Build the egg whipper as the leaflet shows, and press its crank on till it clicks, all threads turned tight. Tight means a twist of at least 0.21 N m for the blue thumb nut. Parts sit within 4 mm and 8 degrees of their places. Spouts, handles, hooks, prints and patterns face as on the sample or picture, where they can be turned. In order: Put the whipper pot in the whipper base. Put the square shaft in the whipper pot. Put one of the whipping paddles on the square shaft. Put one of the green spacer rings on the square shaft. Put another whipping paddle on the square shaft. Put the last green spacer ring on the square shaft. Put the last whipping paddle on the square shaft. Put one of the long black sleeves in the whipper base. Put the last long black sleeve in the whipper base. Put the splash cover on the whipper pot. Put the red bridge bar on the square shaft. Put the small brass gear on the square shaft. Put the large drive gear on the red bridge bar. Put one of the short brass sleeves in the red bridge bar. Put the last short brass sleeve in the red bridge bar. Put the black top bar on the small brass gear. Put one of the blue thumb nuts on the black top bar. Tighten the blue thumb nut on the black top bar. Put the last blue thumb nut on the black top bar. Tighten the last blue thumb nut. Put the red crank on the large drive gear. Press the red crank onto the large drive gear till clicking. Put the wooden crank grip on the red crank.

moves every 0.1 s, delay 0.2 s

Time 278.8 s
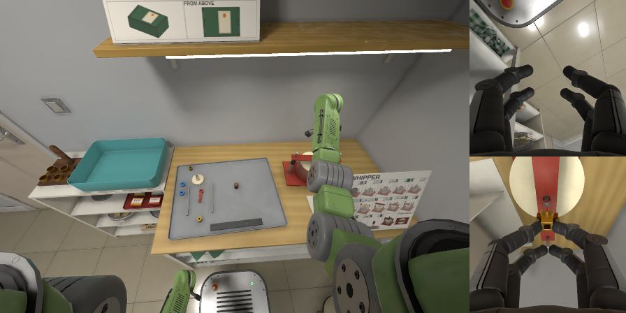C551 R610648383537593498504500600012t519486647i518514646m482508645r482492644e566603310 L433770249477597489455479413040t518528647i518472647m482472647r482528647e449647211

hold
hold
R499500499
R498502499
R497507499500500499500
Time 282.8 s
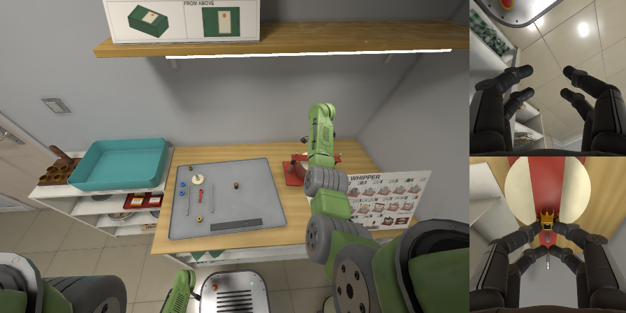C551 R608659383539592498503501600012t519486647i518514647m482508645r482492644e564607310 L433770249477597489455479413040t518528647i518472647m482472647r482528647e449647211

Rt500498500m500502500r500498500
Rt500498500i500502500m500503500r500497500
Rt500497500i500502500m500503500r500496500
Rt500495500i500505500m500506501r500494501
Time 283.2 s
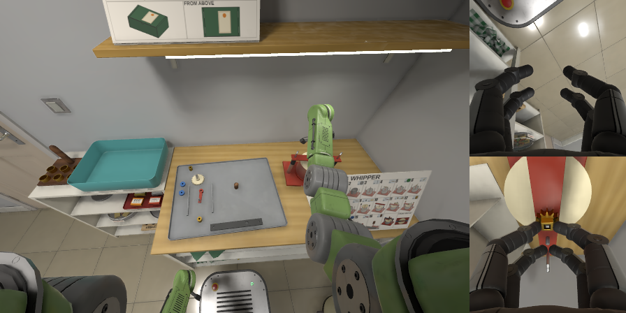C551 R608659383539592498503501600016t519484647i518515647m482510645r482491644e564607310 L433771249477597489455479413040t518528647i518472647m482472647r482528647e449647211

Rt500497500i500504500m500507502r500493502
Ri500502500m500506502r500494502
Rm500505501r500495501
Rt500501499
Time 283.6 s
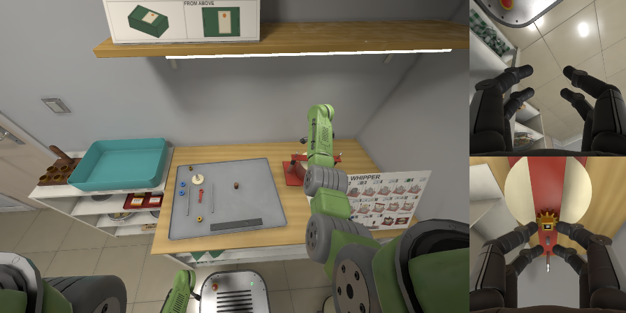C551 R608659383539592498503501600024t519480647i518519647m482516646r482484646e564607310 L433771249477597489455479413040t518528647i518472647m482472647r482528647e449647211

hold
hold
hold
R498488499t500498500i500502500m500502500r500497500
R494477499500498500500
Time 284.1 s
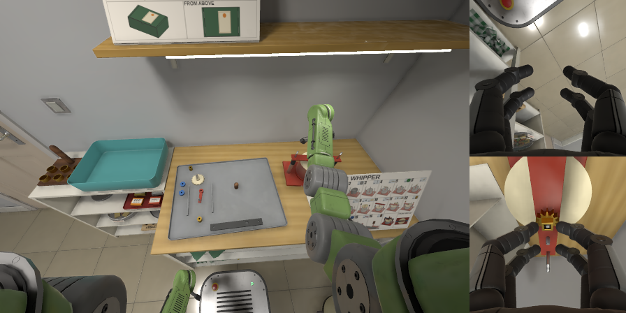C551 R608659383539592498503501600023t519481646i518519647m482519646r482481646e564607310 L433771249477597489455479413040t518528647i518472647m482472647r482528647e449647211

R479470498500495501500m500502500e492497498
R461471496499493502500e484500497
R447478496498491503500e478501497
R439487496497489504500
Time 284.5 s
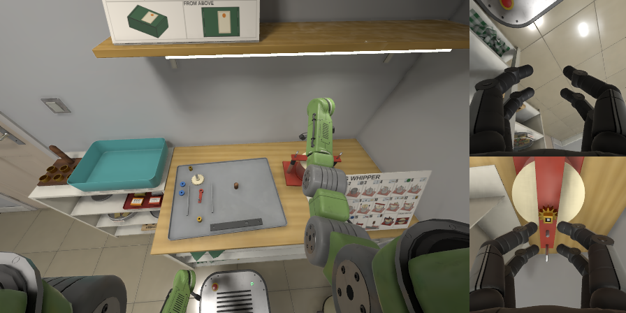C551 R600649383538593500497501600026t519479646i518521647m482521646r482478646e560607309 L433771249477597489455479413040t518528647i518472647m482472647r482528647e449647211

R436496496497486504500
R437501496497483504500
R437503496496480505500
R437503496497478506500
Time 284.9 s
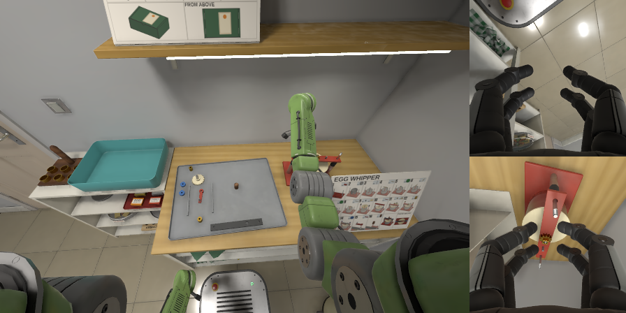C551 R575647382533594504477504597027t519479646i518521647m482521646r482478646e551609305 L434771249477597489455479413040t518528647i518472647m482472647r482528647e450647212

R437503496497475506500
R438504495498472506500
R438504495498470506500
R438504495499468506500e482510492
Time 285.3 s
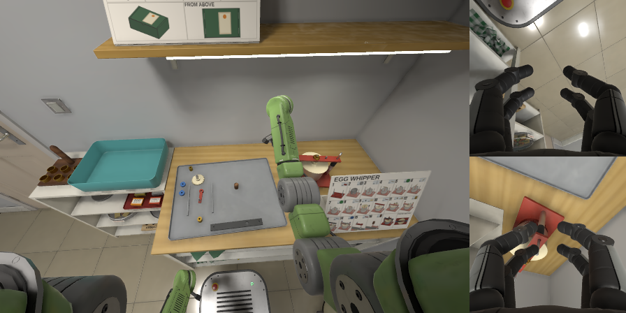C551 R549648380523597510445505583027t519479646i518521647m482521646r482478646e542611301 L434771249477597489455479413040t518528647i518472647m482472647r482528647e450647212

R438504496500467505500e482513493 Le500502498
R439504496502466504500
R439502496503466503500
R439504495504467503500
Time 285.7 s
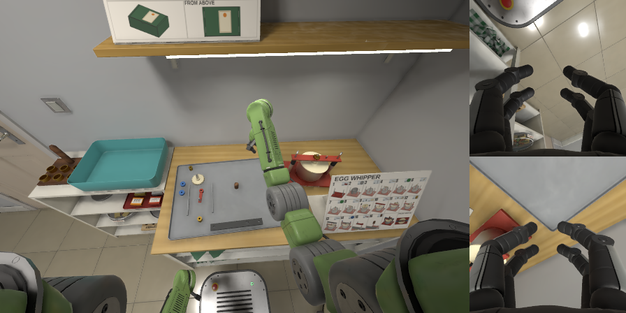C551 R523649379510598518413500548027t519479646i518521647m482521646r482478646e534615298 L434770249477597489455479413040t518528647i518472647m482472647r482528647e450647211

R439503496505469502500
R439504496505471502500
R439503496505474501500
R439503496505477501500
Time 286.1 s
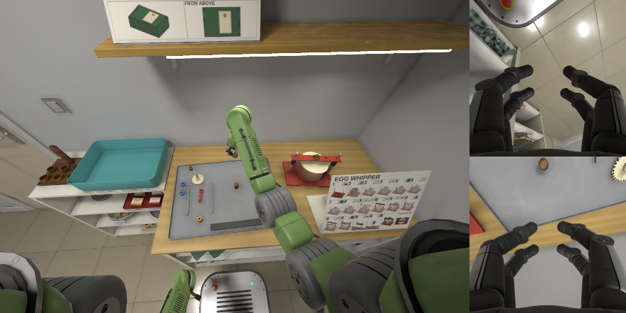C551 R497651378498597526400497505027t519479646i518521647m482521646r482478646e526618295 L434771249477597489455479413040t518528647i518472647m482472647r482528647e450647211

R439503496506480500500
R439504496505483500500
R439506496505486500500
R441509496504488500500
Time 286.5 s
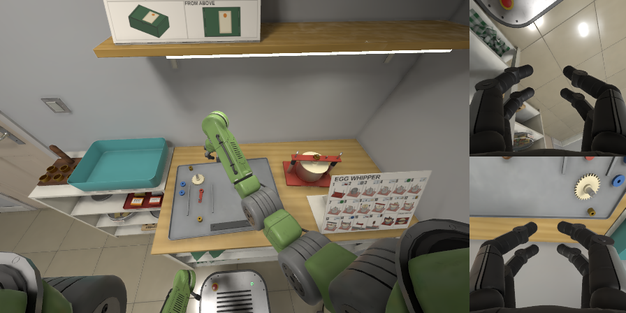C551 R471653377490595531403498475027t519479646i518521647m482521646r482478646e516617295 L434771249477597489455479413040t518528647i518472647m482472647r482528647e450647211

R448512497504491500500
R458514497503493501500
R473515498502495501500
R487514499
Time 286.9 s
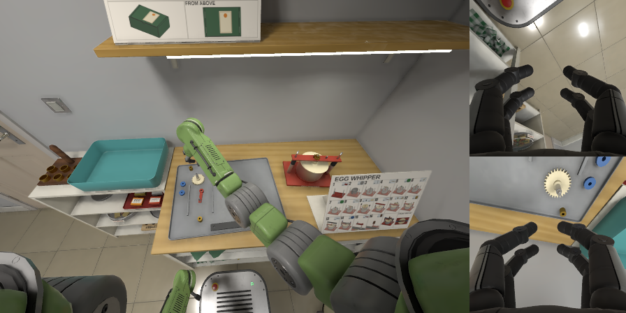C551 R448658376486593534408500461027t519479646i518521647m482521646r482478646e506612296 L434771249477597489455479413040t518528647i518472647m482472647r482528647e450647211

R497509499501499501500
hold
hold
hold
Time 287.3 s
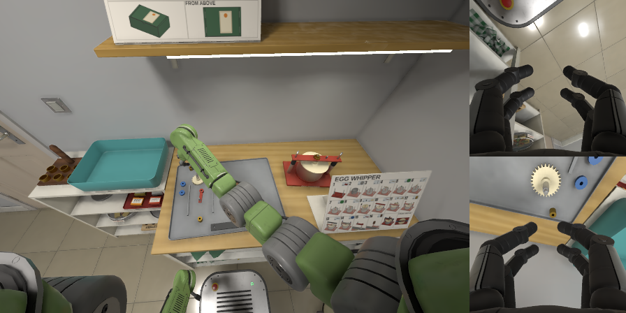C551 R444662375485593534409500459027t519479646i518521647m482521646r482478646e504612295 L434771249477597489455479413040t518528647i518472647m482472647r482528647e450647211

hold
hold
R502499500
R503499500
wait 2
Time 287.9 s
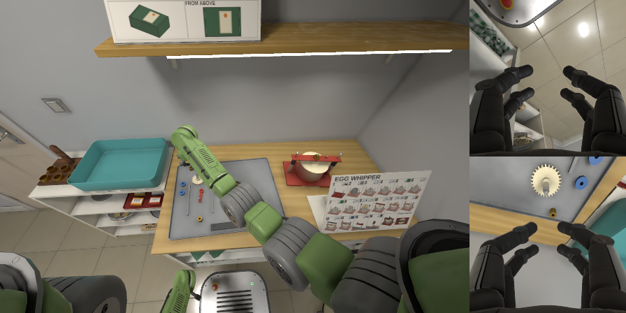C551 R445662376484593534409500459027t519479646i518521647m482521646r482478646e504612296 L434771249477597489455479413040t518528647i518472647m482472647r482528647e450647211

hold
R501500499
R501504499e499506501 L501504499e500504502
R501512499e499514501 L501513499e500512502
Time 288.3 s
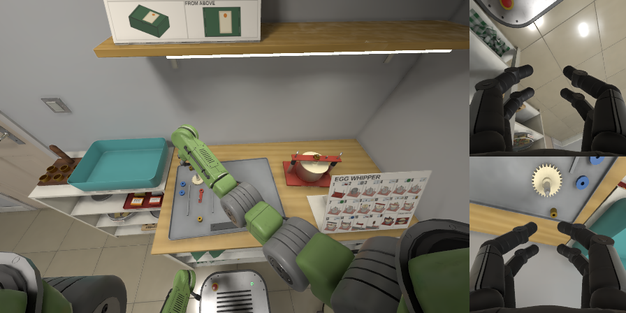C551 R445662376484593534409500459027t519479646i518521647m482521646r482478646e504612296 L434771249477597489455479413040t518528647i518472647m482472647r482528647e450647211

R501520499e499520501 L500521500e500520502
R501525499e500523500 L500525500e500524503
R501525499e500523500 L501525500e500524504
R501522499e500522500 L501522499e500522501
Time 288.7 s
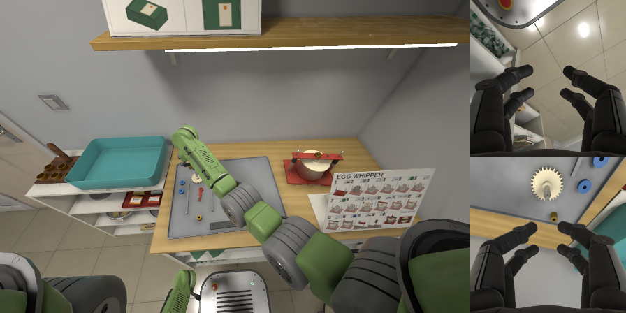C551 R445663376484593534409500459027t519479646i518521647m482521646r482478646e504613296 L434772249477597489455479413040t518528647i518472647m482472647r482528647e450648213

R501516499e499520501 L501516499e500520495
Re499512501 Le500512494
hold
hold
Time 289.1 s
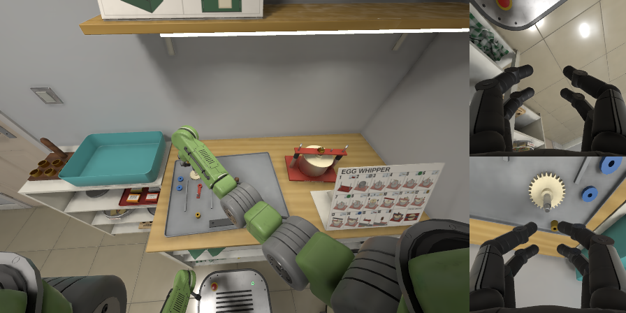C551 R445662376484593534409500459027t519479646i518521647m482521646r482478646e504613296 L434771249477597489455479413040t518528647i518472647m482472647r482528647e450647211

hold
hold
R501506499
R501512499
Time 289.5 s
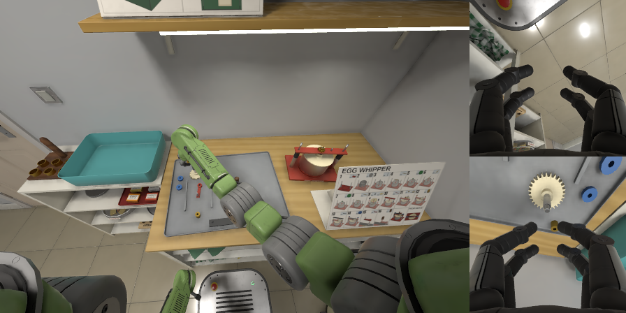C551 R445662376484593534409500459027t519479646i518521647m482521646r482478646e504613296 L434771249477597489455479413040t518528647i518472647m482472647r482528647e450647212

R502517499
R501518499500500500500
R501524499
R501527499
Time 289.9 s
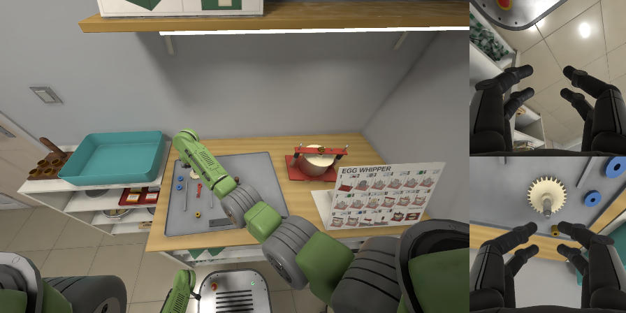C551 R445669376485593534409500459027t519479646i518521647m482521646r482478646e504614296 L434771249477597489455479413040t518528647i518472647m482472647r482528647e450647212

R501523499
R502514499
R502506499
hold
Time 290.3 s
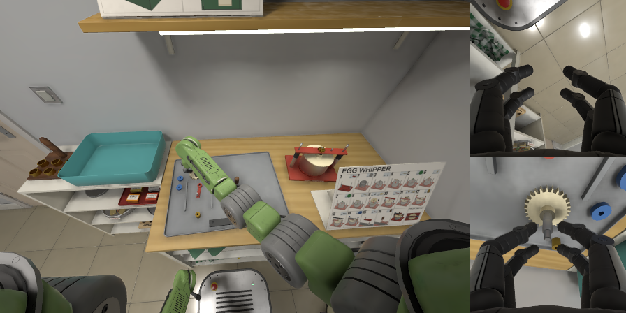C551 R445678376485593534409500459027t519479646i518521647m482521646r482478646e504616296 L434771249477597489455479413040t518528647i518472647m482472647r482528647e450647211

R501499499
Rt500502500i500497500m500498500r500502500
Rt500508500i500495500m500492500r500508500
Rt500510500i500495500m500490500r500511500
Rt500505500i500494500m500495500r500505500
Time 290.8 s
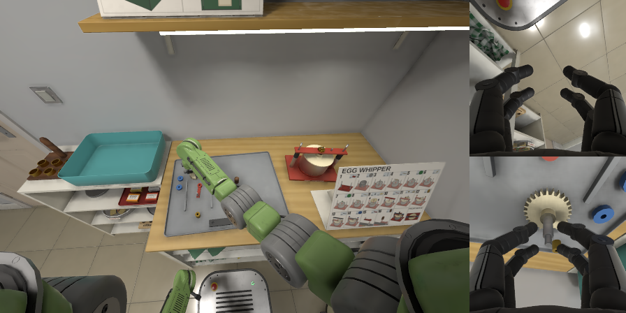C551 R445679376485593534409500459022t519481646i518519647m482519647r482480646e505616296 L434771249477597489455479413040t518528647i518472647m482472647r482528647e450647212

Rt500504500i500494500m500495500r500505500
Rt500501500i500499500m500499500r500501500
Rt500504499i500495498m500494498r500506498
Rt500507497i500490495m500491496r500509496
hold
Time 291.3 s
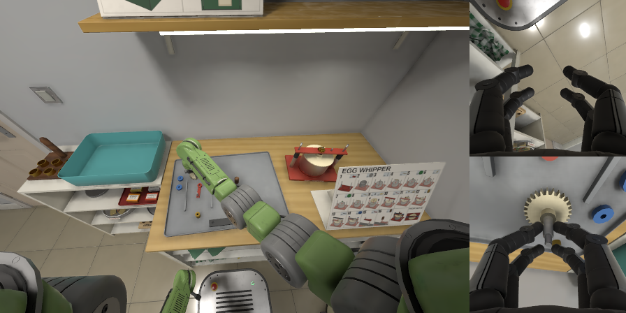C551 R445679376485593534409500459012t519487647i518515647m482512647r482488647e505616296 L434771249477597489455479413040t518528647i518472647m482472647r482528647e450647212

Rt500507497i500490496m500493497r500507497
R501498499r500505499
R501493499m500496499
R501485499
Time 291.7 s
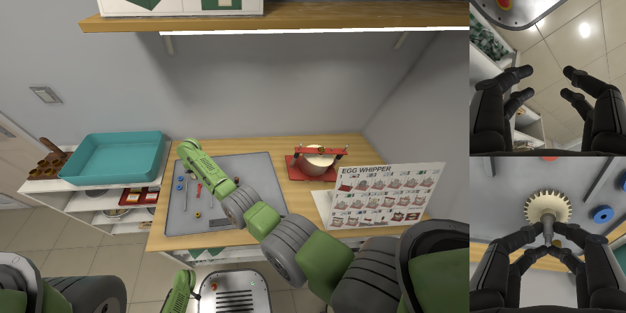C551 R445679376485593534409500459010t519488646i518514646m482506644r482494644e505616296 L434771249477597489455479413040t518528647i518472647m482472647r482528647e450647211

R501473499
R501470499
R500496499
R501525499
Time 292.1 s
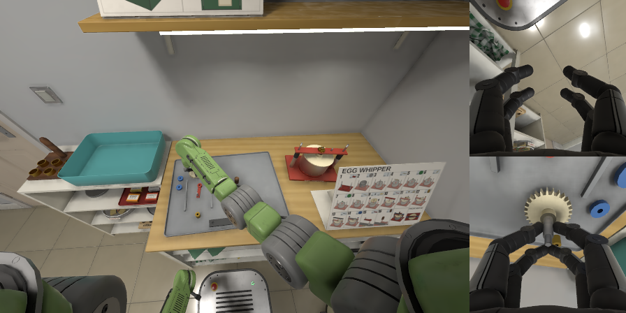C551 R445671376484593534409500459010t519488646i518514646m482507645r482494645e505615295 L434771249477597489455479413040t518528647i518472647m482472647r482528647e450647211

R502513499
R501480500
R501470499
R501478498
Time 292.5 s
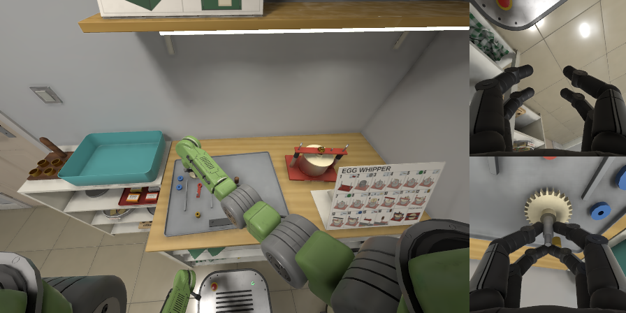C551 R445673376485593534409500459010t519488646i518514646m482507645r482494645e505615295 L434771249477597489455479413040t518528647i518472647m482472647r482528647e450647211

R501489498
R501495499
hold
hold
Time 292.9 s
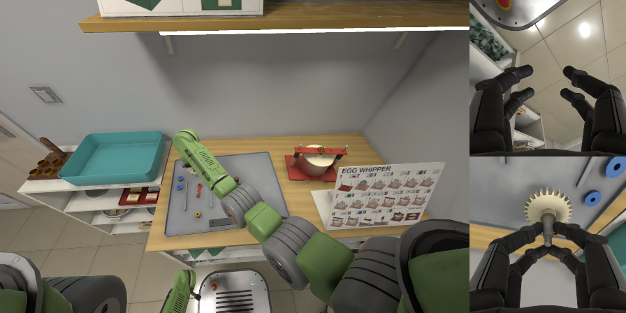C551 R445666376485593534409500459010t519488646i518514646m482507645r482494645e504614296 L434771249477597489455479413040t518528647i518472647m482472647r482528647e450647212

R511497505
R522493511500501500500
R535490518499503500500
R544487523499504500500
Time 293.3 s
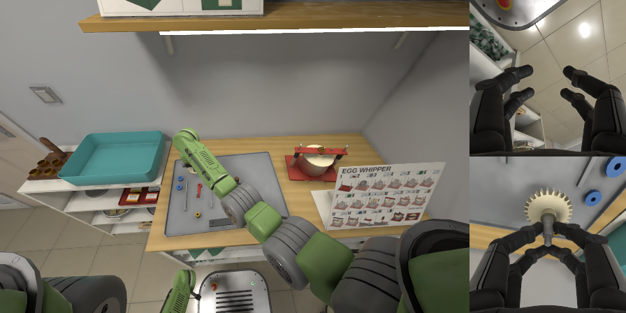C551 R448666378485593534409500459010t519488646i518514646m482507645r482494645e507614296 L434771249477597489455479413040t518528647i518472647m482472647r482528647e450647211

R549486526499504500500
R550486526499505499500
R550486525499506499500
R550485524499507500500 L500500499
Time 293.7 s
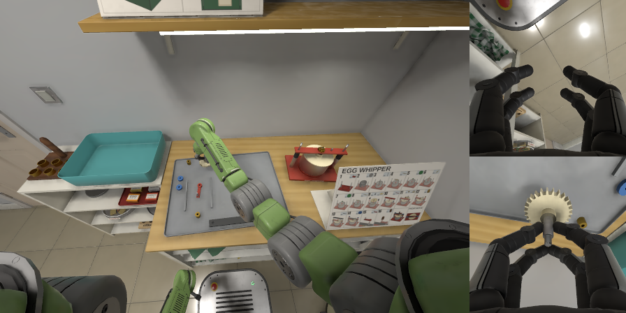C551 R465661387486593534407499464010t519488646i518514646m482507645r482494645e514613302 L434771249477597489455479413040t518528647i518472647m482472647r482528647e450647211

R550485522499508500500
R551485521499509499500
R552485520499510499500
R553485518499511499500e519493513
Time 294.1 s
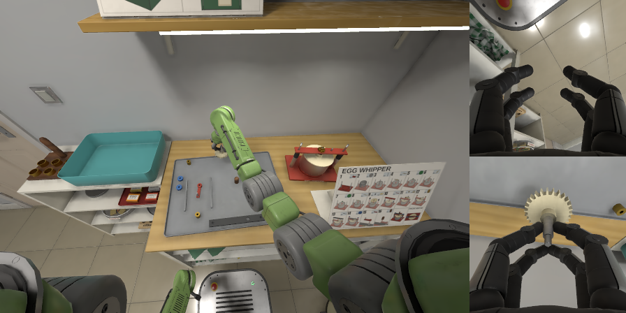C551 R486655398490594533403499474010t519488646i518514646m482507645r482494645e522610307 L434771249477597489455479413040t518528647i518472647m482472647r482528647e450647211

R553485516499512499500
R553485514499513499500
R554484512500514499500
R554485509500515499500
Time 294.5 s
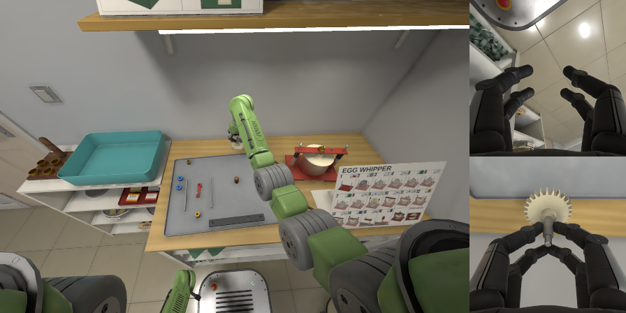C551 R507649405497594533401500490010t519488646i518514646m482507645r482494645e530605312 L434770249477597489455479413040t518528647i518472647m482472647r482528647e450647210

R554485506500516499500
R554484504500516499500
R555486500500515499500
R555485498501514499500t500508497i500491497
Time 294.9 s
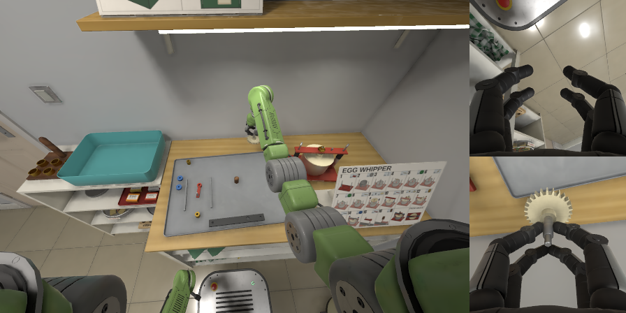C551 R530643409505595532401501512010t519488646i518514646m482507645r482494645e539602315 L434770249477597489455479413040t518528647i518472647m482472647r482528647e450647211

R555486495501514499500
R555484494501513499500
R554485492501512499500e522500500 Le500500502
R554485490501511499500
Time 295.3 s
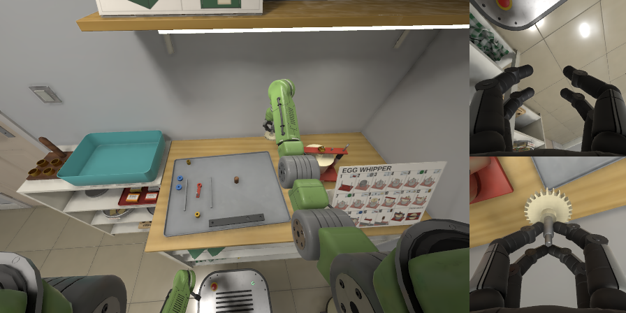C551 R553637409512594532405501532009t519489646i518514646m482507645r482494645e548600315 L434770249477597489455479413040t518528647i518472647m482472647r482528647e450647211

R554486488502510499500
R553485486502509499500
R553487484501508499500
R553486484501507499500
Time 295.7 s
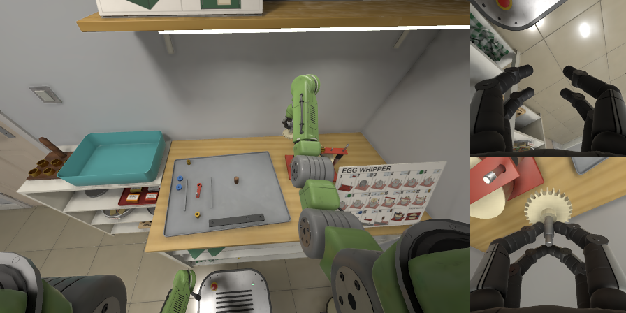C551 R576632405517593531411501546009t519489646i518514647m482507645r482494645e557601313 L433770249477597489455479413040t518528647i518472647m482472647r482528647e450647211

R553488482501506499500
R552490482501505500500
R549495482500504500500
R544499484500503499500
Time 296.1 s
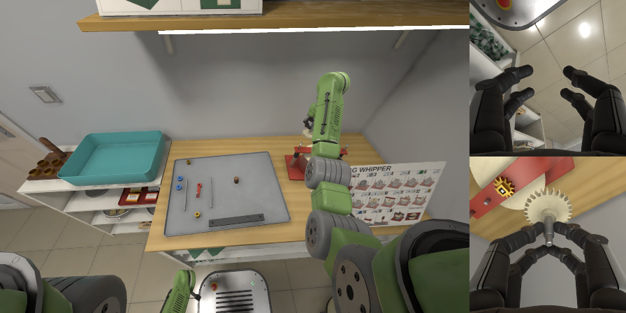C551 R599627399521593531416501554009t519489646i518514647m482507645r482494645e568600311 L433770249477597489455479413040t518528647i518472647m482472647r482528647e450647211

R530506488500502499500
R516509493501502499500
R505507496
hold
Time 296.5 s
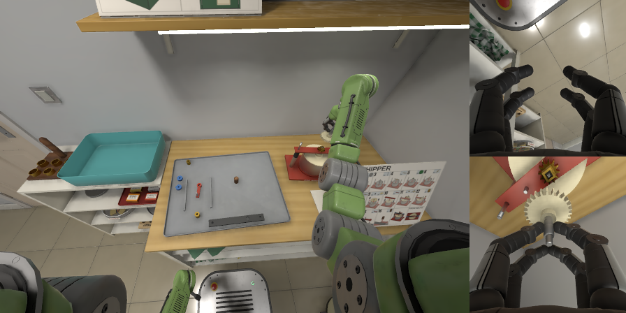C551 R614628394522593530418501557009t519489646i518514647m482507645r482494645e573601309 L433770249477597489455479413040t518528647i518472647m482472647r482528647e449647211

R499498499500500500500
R499498499
R500499497
R503501490
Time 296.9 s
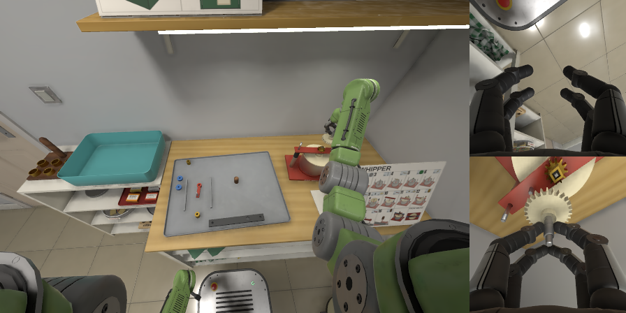C551 R616629393523592531419501558009t519489646i518514647m482507645r482494645e574602308 L433770249477597489455479413040t518528647i518472647m482472647r482528647e450647211

R505502485
R501500494
R496497505500500501500
R500502497
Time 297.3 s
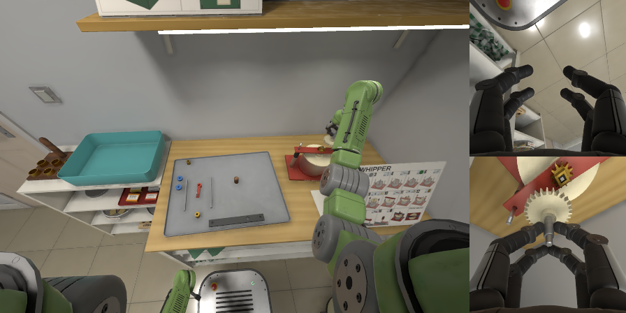C551 R617630390523592531419501558009t519489646i518514647m482507645r482494645e574604306 L433770249477597489455479413040t518528647i518472647m482472647r482528647e449647211

R507508482
R508512480
R504510487
R501506495
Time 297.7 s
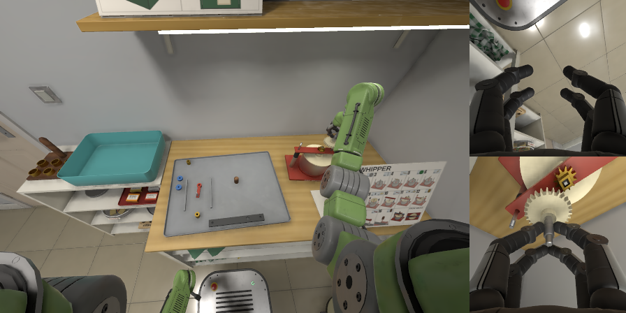C551 R619633387522593530419500558009t519489646i518514647m482507645r482494645e575607303 L433770249477597489455479413040t518528647i518472647m482472647r482528647e450647211

hold
hold
hold
hold
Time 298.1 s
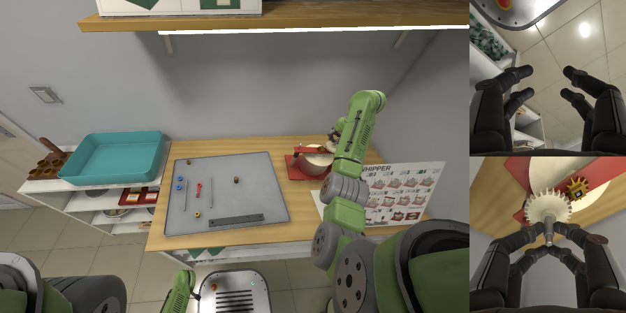C551 R619635386522593531419500558009t519489646i518514647m482507645r482494645e575608303 L433770249477597489455479413040t518528647i518472647m482472647r482528647e449647211

hold
R498498497
R497497497
hold
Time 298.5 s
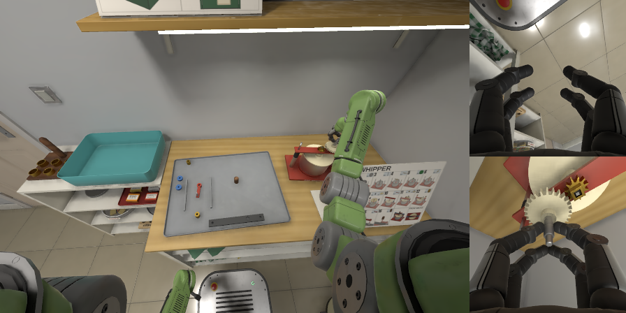C551 R619635385522593530419500558009t519489646i518514647m482507645r482494645e575608302 L433770249477597489455479413040t518528647i518472647m482472647r482528647e449647211

hold
hold
hold
R500499499
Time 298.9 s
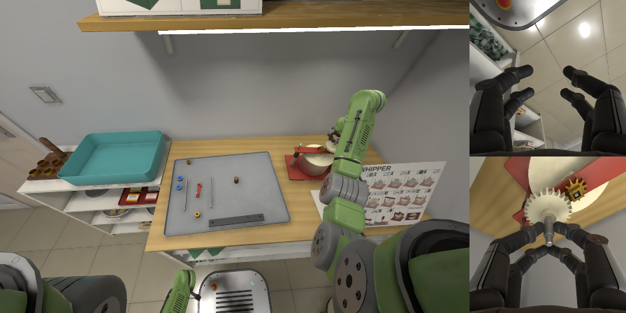C551 R619635385522593530419500558009t519489646i518514647m482507645r482494645e575608302 L433770249477597489455479413040t518528647i518472647m482472647r482528647e449647211

hold
R500500499
R499502499
R499502499
R499501499
